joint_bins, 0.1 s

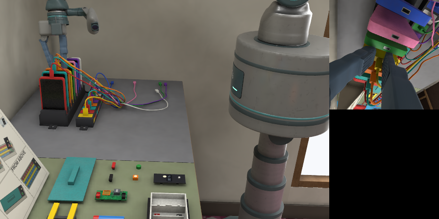R joints 8 69 52 17 67 -111, 741 -29 159, -9 28 -96, -99 -10 6, 17. Torso joints 325. Base. Camera 444 1159 539, -4 -91 -40, -100 2 4

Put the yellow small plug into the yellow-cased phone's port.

128 126 129 128 128 128 71 128 128 128 128
